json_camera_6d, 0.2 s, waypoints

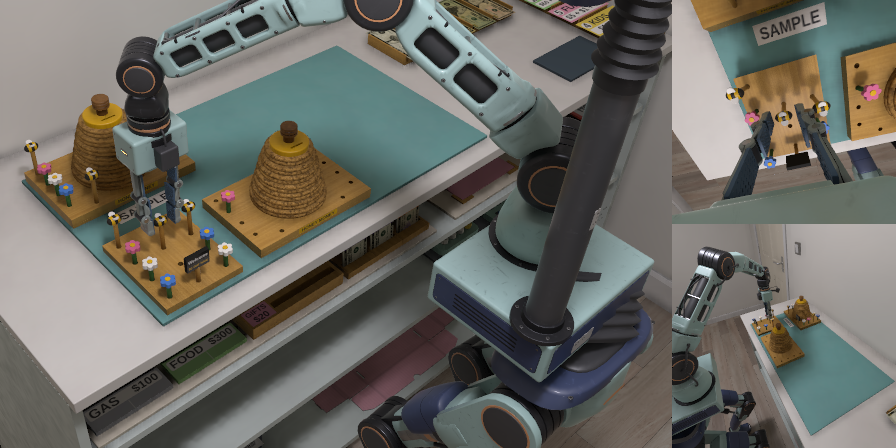R -288 -14 1377, -5 74 67, 73 -42 53, 37. Base. Camera 1021, 5 -74 -67
{"arm": {"position": [-0.288, -0.014, 1.377], "rotation": [-0.677, -0.517, 0.524, 0.734, -0.424, 0.530], "gripper": 0.037}, "base": [0.000, 0.000, 0.000]}

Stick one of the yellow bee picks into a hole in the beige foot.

{"arm": {"position": [-0.289, -0.014, 1.378], "rotation": [-0.677, -0.518, 0.524, 0.734, -0.423, 0.530], "gripper": 0.014}, "base": [0.000, 0.000, 0.000]}
